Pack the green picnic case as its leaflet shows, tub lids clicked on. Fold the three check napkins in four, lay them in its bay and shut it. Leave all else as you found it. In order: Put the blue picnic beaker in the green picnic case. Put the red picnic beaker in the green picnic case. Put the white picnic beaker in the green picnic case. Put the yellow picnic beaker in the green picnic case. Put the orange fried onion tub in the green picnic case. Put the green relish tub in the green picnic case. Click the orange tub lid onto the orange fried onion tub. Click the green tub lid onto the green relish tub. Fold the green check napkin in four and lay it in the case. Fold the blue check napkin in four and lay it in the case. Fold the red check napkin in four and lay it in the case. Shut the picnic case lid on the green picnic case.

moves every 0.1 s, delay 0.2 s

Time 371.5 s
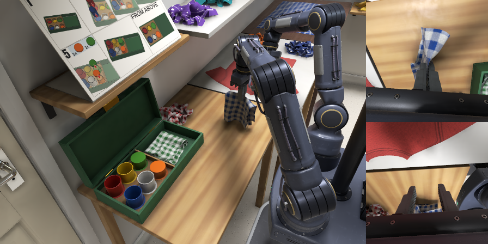C540 R579677530479590461587500452041e614594484 L545668478496600503431499428002e549599399

hold
hold
hold
hold
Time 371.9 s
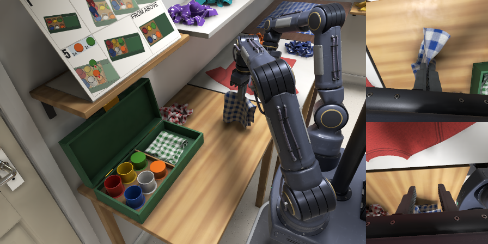C540 R579677530479590461587500452041e614594484 L545668478496600503431499428002e549599399

hold
hold
hold
hold
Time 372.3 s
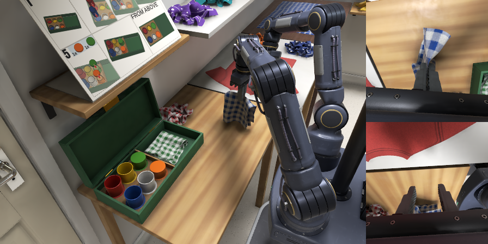C540 R579677530479590461587500452041e614594484 L545668478496600503431499428002e549599399

hold
hold
hold
hold
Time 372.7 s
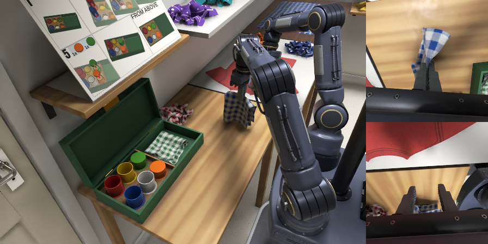C540 R579677530479590461587500452041e614594484 L545668478496600503431499428002e549599399

L497499494500504501500
L494498489500509502500
L489497484500513502500
L486498482500515503500
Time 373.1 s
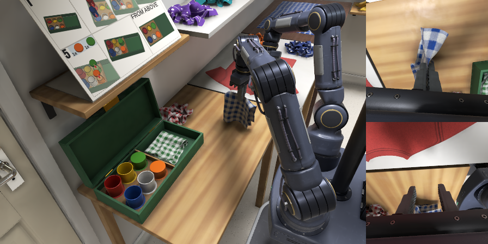C540 R579677530479590461587500452041e614594484 L545668477495600503428499430002e549598398

L485497480500516503500
L486497479500517503500
L486497479500517503500
L485497479500517503500
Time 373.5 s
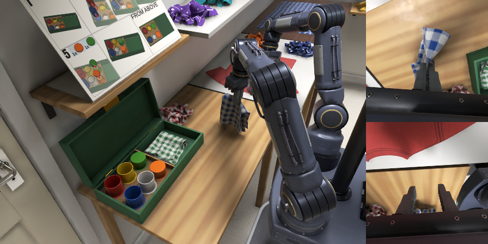C540 R579677530479590461587500452041e614594484 L539666468492600504413495450002e547595388

L485497480499517503500
L484497480499517504500
L484498479500516504500
L483498478500516504500
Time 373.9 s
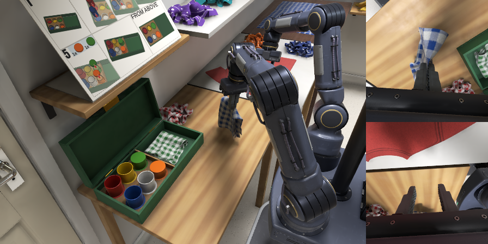C540 R579677530479590461587500452041e614594484 L533666461489599505405491470002e545594382

L481498477499516504500
L480499477499515505500
L480499477499515505500
L480499477499515505500
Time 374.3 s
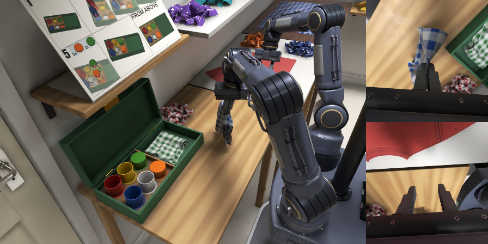C540 R579677530479590461587500452041e614594484 L526665452485599508401486493002e544592372

L479499477498515505500
L480499477498515505500
L480499477499515505500
L479499477499515505500
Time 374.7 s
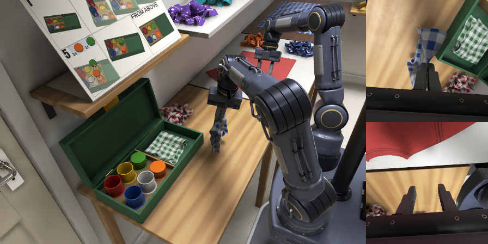C540 R579677530479590461587500452041e614594484 L518665443480598509403479514002e545592363

L479499478499515505500
L479499479499515505500
L478499483499514505500
L476500489499513504500
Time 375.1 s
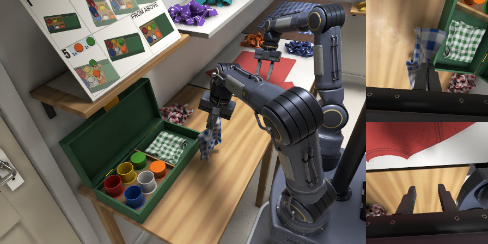C540 R579677530479590461587500452041e614594484 L510665433476596512411473535002e547591354

L475501498499508503500
L473501506
L474501512
L475502514
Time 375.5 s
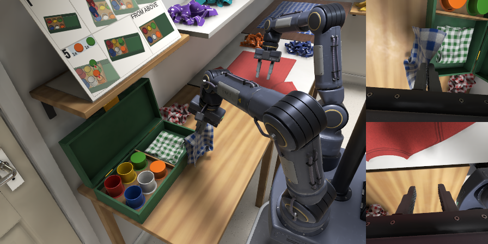C540 R579677530479590461587500452041e614594484 L498665431473595515418469549002e546592353

L476503515
L476505514
L477508514500500499500
L478511513
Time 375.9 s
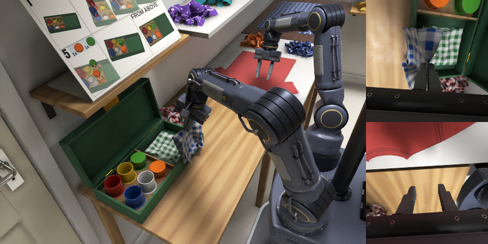C540 R579677530479590462587500452041e614594484 L487667436473595514418469549002e538594360

L479513513499500498500
L480515512
L482514511499500499500
L484512509500500499500
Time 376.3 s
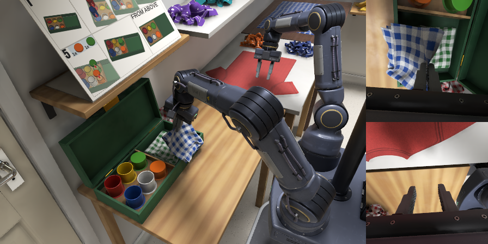C540 R579677530479590462587500452041e614594484 L478673442476596513417472549002e531599368

L488509507500500499500
L492506504
L496502502
L499500500500500500500
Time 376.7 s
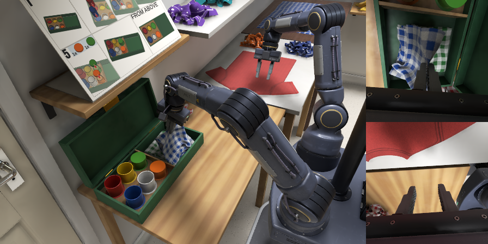C540 R579677530479590461587500452041e614594484 L473677445477597513417474549002e527602372

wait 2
L500499499
L499501500
L496504502499500499500
L493508503499500498500
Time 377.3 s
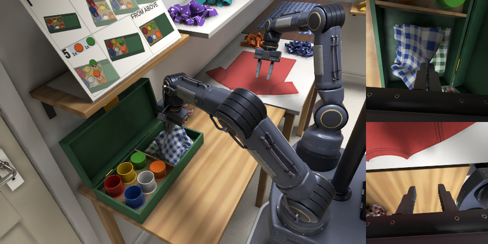C540 R579677530479590461587500452041e614594484 L472677445477597513417474549002e526602373

L490511505499500497500
L488513506499500497500
L488513507498500498500
L488513507498500498500
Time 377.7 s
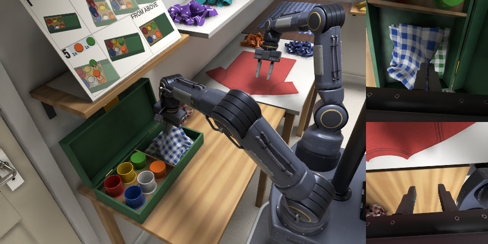C540 R579677530479590461587500452041e614594484 L469680447480597511416477549002e523605376

L489514506499501498500
L490515505499500498500
L493517504499500498500
L495518502499500498500
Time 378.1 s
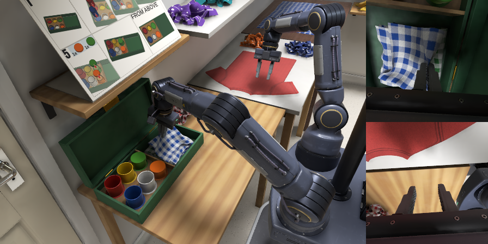C540 R579677530479590461587500452041e614594484 L464686450484598509415481550002e517611381

L497516500499500498500
L499513500499500498500
L500509500
L500506500
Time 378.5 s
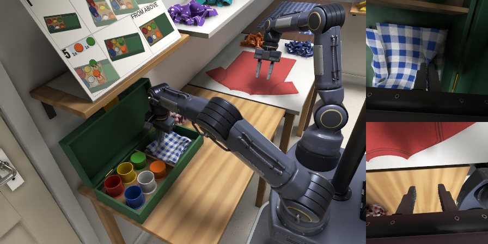C540 R579677530479590461587500452041e614594484 L461694451487599507415485550002e514616385

L500502499500500500500
hold
L501499499
hold
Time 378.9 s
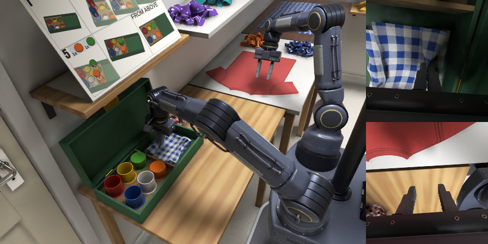C540 R579677530479590461587500452041e614594484 L461696451488599507415486550002e513618386

L501499499500500500522
hold
hold
hold
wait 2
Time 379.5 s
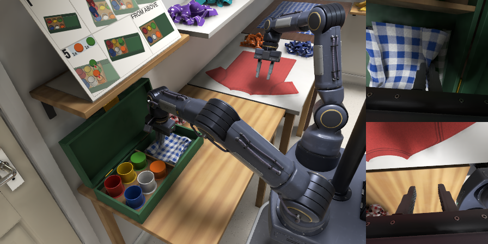C540 R579677530479590461587500452041e614594484 L461696451488599507415486550011e513617386

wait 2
L499494500
L499488500
L502483499
L506480497501500501500
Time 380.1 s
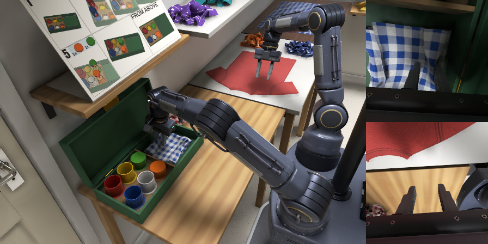C540 R579677530479590461587500452041e614594484 L461695451488599507415486550024e513617386

L510479494501500502500
L513481492501500502500
L514482491501500502500
L513483491502500502500
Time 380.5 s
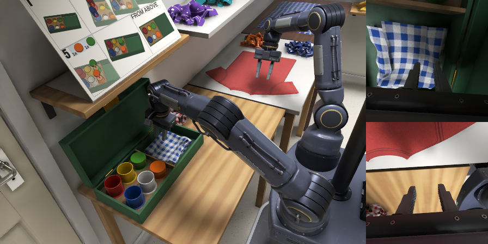C540 R579677530479590461587500452041e614594484 L463688450487599508415485550024e516614384

L513483492502500502500
L511486493501500502500
L509489495
L506493496500500501500
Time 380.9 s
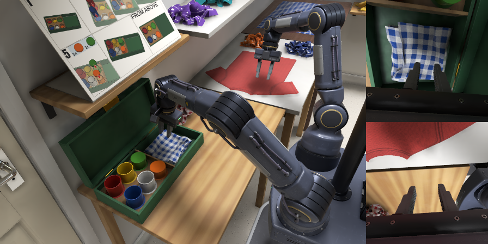C540 R579677530479590461587500452041e614594484 L468682447484598510415481550024e521607378

L503496497
L501498498
hold
hold
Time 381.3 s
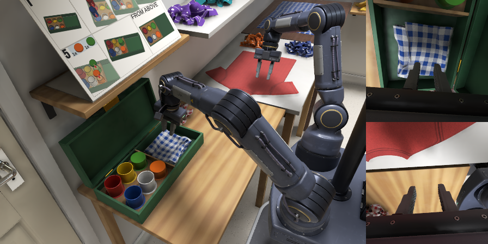C540 R579677530479590461587500452041e614594484 L471678446482598510416479550024e523605376

R493500497501500499500 L504498498
R485501495502500499497 L508498497
R475502493504499498500 L512497495500500499500
R470503493505499498500 L515497494500499499503
R468503492505499498500 L516496494500499499500
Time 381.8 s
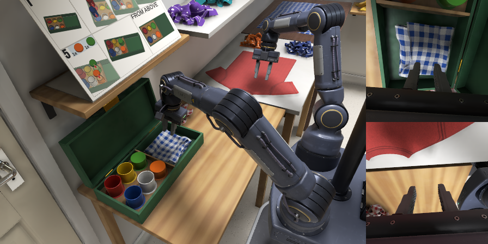C540 R576677529480590462588500452041e613594483 L472678446482598510416479550024e524604375

R467503492505499497500 L517496494
R467503492505499497500 L516496494500499499500
R467503492505499498500 L515496493500499499500
R467503492505499498500 L516497494
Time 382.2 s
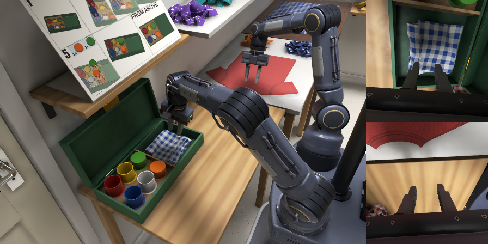C540 R561679525484594469588500453038e607594481 L479676444483598510415481549027e528601371

R467502492505499498500e476503493 L517497495500500499503
R467503493505499498500 L517497496500499498500
R467503493505499497500 L519497495500499497500
R467504494505499497500 L522498496502500496500
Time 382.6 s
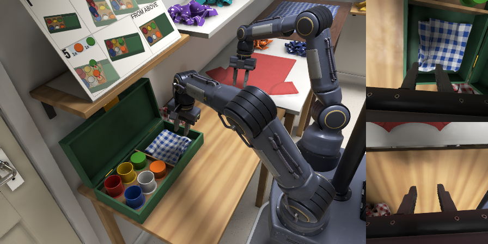C540 R548680522487596476589500454038e598595478 L486675442484598509414482548030e531598369

R467504494505499498497 L524498497503500495503
R466504495505499498500 L526499498504501493500
R467504496505499498500 L526499499504501493500
R467505496505499498500 L526499499504501493500
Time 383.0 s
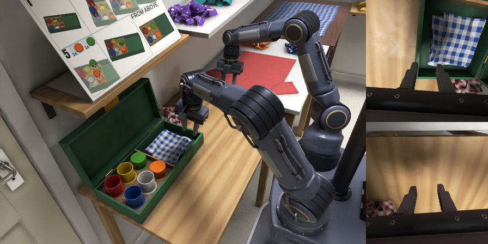C540 R535682519491598482590500456038e590597476 L494675441489599512413485547033e533597366

R467504496505499498500 L526499499504500493503
R466504495505499498500e471516493 L527499499504500493500
R467504495505499498500e471518493 L527499500504501493500
R467504496505499498500e473519494 L526499500504501493500
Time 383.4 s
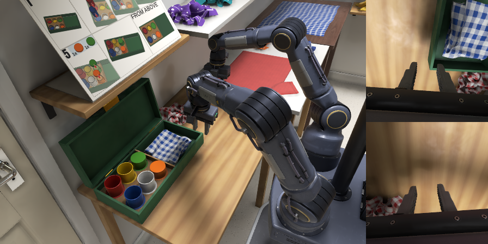C540 R521684517495599489590500457038e580602473 L504675441499598518412490547036e536596362

R467504497505499498500e474520497 L526499500504501493503
R471504497504499498500e476520498 L524499499503501493500
R475504496503499498500 L521499499503500494500
R480503497503499499500 L516499499503500496500
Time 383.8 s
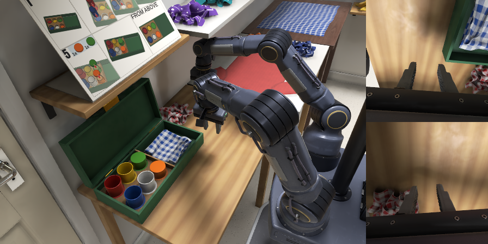C540 R507686515498600496591500458035e569610470 L515675442508597524412496548039e538595358

R486501498 L511499500502500497500
L506499500
hold
R501499500
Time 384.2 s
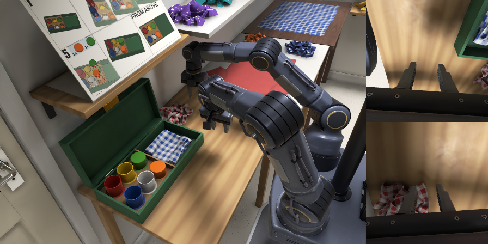C540 R498688514500600500592500460035e562616469 L521674442515595528412500548039e539594356

hold
R500500499
R499505498501497500500
R497510497501494501497
R494516495501492501500
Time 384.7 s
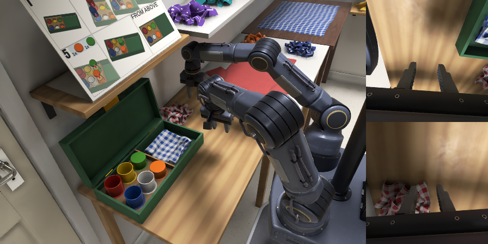C540 R498688513500600500592500460035e562616469 L522674442515595528412500548039e539594356

R492519494501490501500
R491521493501488502500
R492521493500488502500
R494517494500491501500
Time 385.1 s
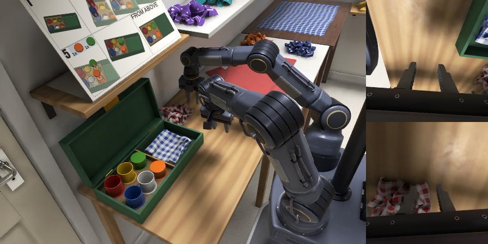C540 R495694512499600501595501470035e560618469 L522674442515595527412500548039e539594356

R496512496500494501500
R498505498
R500501499
hold
